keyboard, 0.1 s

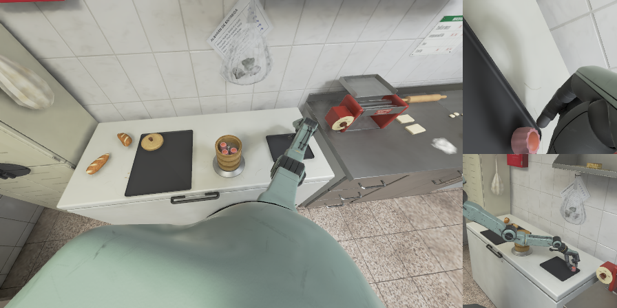R 451 765 672, 46 89 5, -12 1 99, 25, tips 20 25 148, 20 87 150, 8 52 89, -13 48 79. Base. Head 26 56. Camera 807, 0 83 56, 100 0 0

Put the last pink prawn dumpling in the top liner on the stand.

> f3
